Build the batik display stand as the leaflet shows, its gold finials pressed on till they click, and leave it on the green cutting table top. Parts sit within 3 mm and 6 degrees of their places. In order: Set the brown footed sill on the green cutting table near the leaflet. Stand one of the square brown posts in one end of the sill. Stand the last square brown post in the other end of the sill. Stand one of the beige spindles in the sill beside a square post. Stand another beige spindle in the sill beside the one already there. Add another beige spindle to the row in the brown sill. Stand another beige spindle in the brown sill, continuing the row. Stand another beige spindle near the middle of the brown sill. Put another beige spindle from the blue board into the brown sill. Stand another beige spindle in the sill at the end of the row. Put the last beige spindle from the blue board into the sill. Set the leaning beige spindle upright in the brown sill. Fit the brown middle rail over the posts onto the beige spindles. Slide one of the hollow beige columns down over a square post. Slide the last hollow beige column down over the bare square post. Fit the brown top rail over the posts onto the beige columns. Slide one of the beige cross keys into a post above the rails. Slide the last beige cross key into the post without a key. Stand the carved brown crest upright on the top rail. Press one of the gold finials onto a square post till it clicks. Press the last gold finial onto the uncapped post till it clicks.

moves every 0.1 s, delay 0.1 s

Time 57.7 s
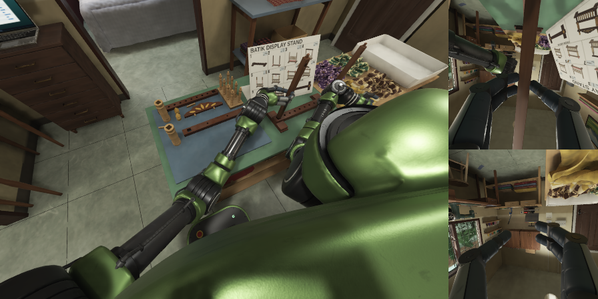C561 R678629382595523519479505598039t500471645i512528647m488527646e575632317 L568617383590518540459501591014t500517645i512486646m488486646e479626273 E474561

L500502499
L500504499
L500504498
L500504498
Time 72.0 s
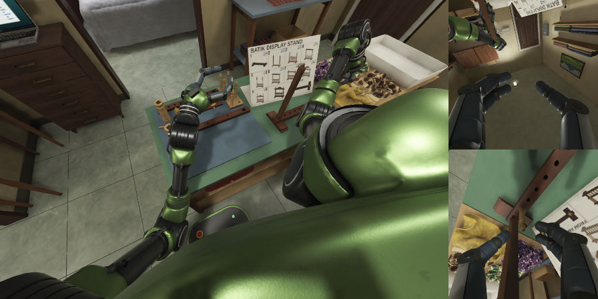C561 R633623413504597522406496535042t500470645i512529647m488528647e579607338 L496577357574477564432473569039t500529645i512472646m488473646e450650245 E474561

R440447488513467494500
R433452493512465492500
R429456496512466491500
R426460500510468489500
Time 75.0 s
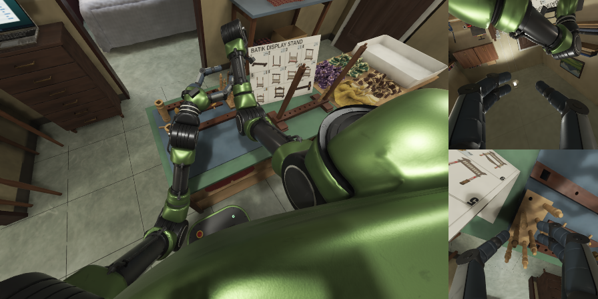C561 R513628428500600500445500417044t500469645i512530647m488530647e523614340 L496577358574477564432473568039t500529645i512472646m488473646e451650245 E474561

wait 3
R499504499t500504501i500494500m500495500
R499509499
R499516498501500499500t500505500i500494500m500495500
R499519498t500506500i500494500m500495500
R499520498t500506500i500494500m500495500
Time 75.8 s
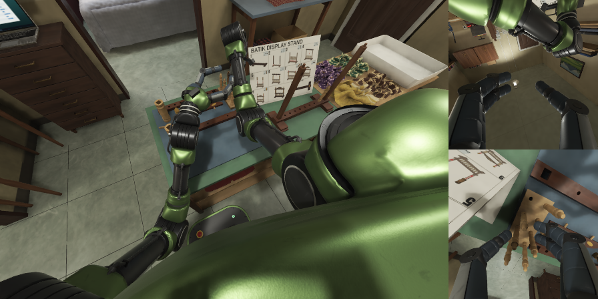C561 R513631428500600500445500417035t500473646i512525647m488526647e523615340 L496577357574477564432473568039t500529645i512472646m488473646e451650245 E474561

R500518499t500506500i500494500m500495500
R500514499t500506500i500494500m500495500
R500509499t500506500i500494500m500495500
Rt500506500i500494500m500495500
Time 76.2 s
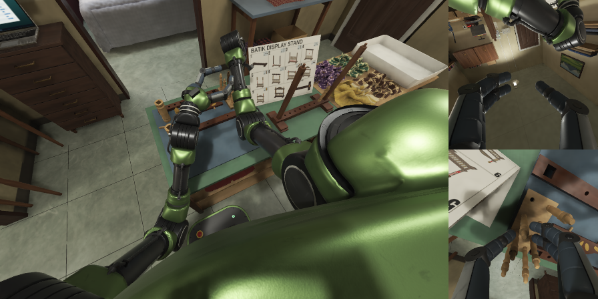C561 R513637428500600501445501417022t500480646i512518647m488520647e523618338 L496577357574477564432473568039t500529645i512472646m488473646e451650245 E474561

Rt500506500i500494500m500495500
R499500498t500506500i500494500m500495500
Rt500506500i500494500m500495500
Rt500502499i500498499m500499499
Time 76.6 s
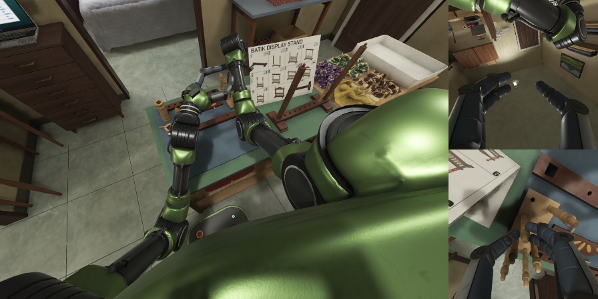C561 R513638428500600501445501417009t500487646i512511647m488515647e523619337 L496577357574477564432473568039t500529645i512472646m488473646e451650245 E474561

Rt500506497i500495498m500495498
Rt500511494i500492495m500492496
R500499499t500513494i500490495m500489496
hold
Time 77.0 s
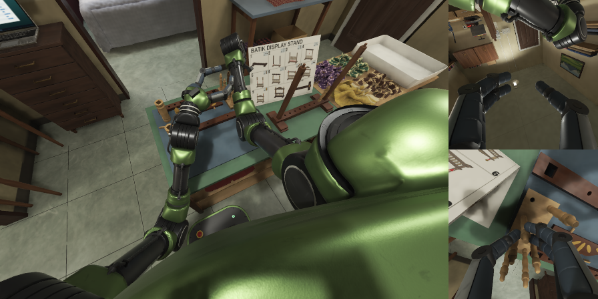C561 R513638428500600501445501417006t500489645i512509647m488514647e523619337 L496577358574477564432473568039t500529645i512472646m488473646e451650245 E474561

Ri500493498
R500493499i500494498m500488496
R500484499
R500475498501497500500
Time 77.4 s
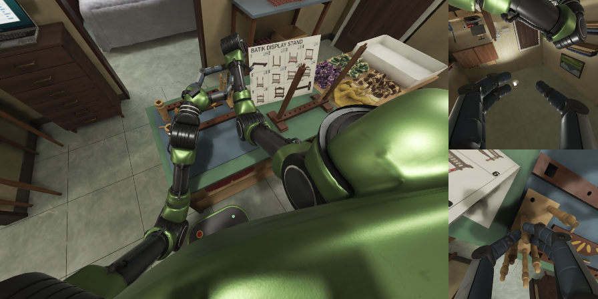C561 R513638428500600501445501417004t500490645i512507646m488514647e523619337 L496577357574477564432473568039t500529645i512472646m488473646e451650245 E474561

R499470497502492499500
R502465493504483499500
R506456487506473498500
R518449480507472501500
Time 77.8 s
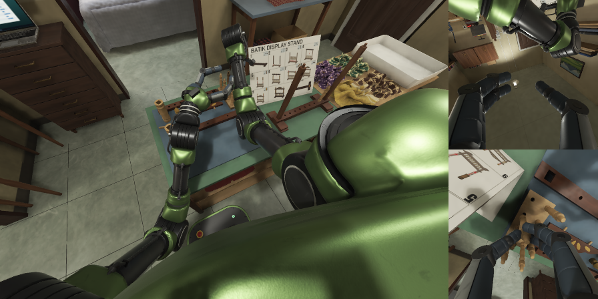C561 R513628427501600503455503411004t500490645i512507646m488514647e523617338 L496577357574477564432473568039t500529645i512472646m488473646e451650245 E474561

R532444474508479505500
R547445472507490510500
R559449473506501513500
R567454477506510514500
